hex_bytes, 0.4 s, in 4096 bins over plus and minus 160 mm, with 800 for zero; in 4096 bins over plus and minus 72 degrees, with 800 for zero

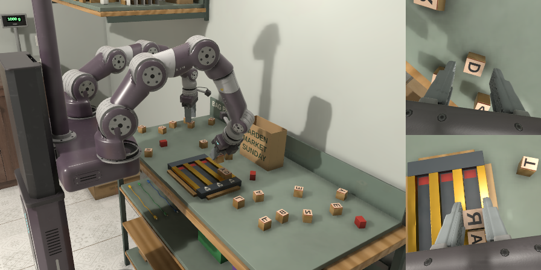R 64 621 1240, -32 80 51, 83 -2 56, 29. L -49 653 1705, 3 100 8, -32 9 -94, 52. Base. Camera 1526, 1 40 92, 100 -2 0

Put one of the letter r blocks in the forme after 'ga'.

78E7ED8C77FB804818FF58057FF80280080080072E800800800
